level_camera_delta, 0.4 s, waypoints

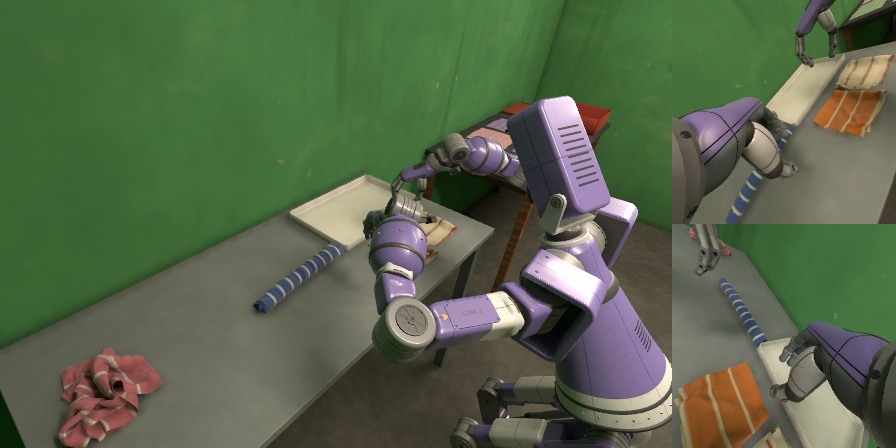R 261 650 1129, -9 100 3, -99 -10 8, 40, tips 15 19 124, 21 74 125, 4 75 125, -12 76 122. L 152 650 887, -3 99 13, 28 13 -95, 42, tips 15 -18 124, 21 -75 125, 4 -75 126, -13 -76 122. Base. Camera 1702, 3 56 83, 100 -5 0

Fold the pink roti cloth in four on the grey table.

R493492471501527505501t500499500i500500500m500500500r500500500 L427492440502468502499t500499500i500500500m500501500r500500500 B500500500
